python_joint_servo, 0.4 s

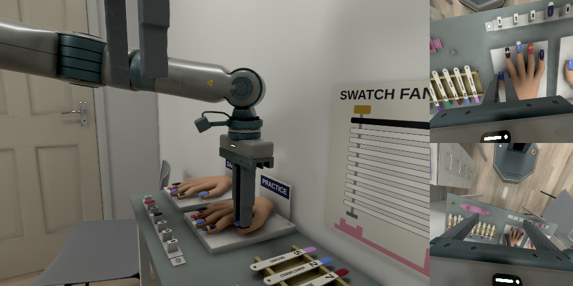R joints 116 30 -100 113 -68 85 -100, 512 -103 322, 0 0 -100, 0 100 0, 128. L joints 82 -2 -96 48 -92 80 -139, 737 -38 52, 0 0 -100, 15 99 0, 15. Torso joints 721. Camera 426 -408 288, 54 83 -17, 84 -55 0
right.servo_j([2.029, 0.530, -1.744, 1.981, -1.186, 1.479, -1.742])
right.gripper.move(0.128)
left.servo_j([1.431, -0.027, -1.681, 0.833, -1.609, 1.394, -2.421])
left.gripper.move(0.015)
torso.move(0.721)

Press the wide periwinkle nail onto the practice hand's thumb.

left.servo_j([1.424, -0.029, -1.684, 0.828, -1.613, 1.387, -2.424])
left.gripper.move(0.010)
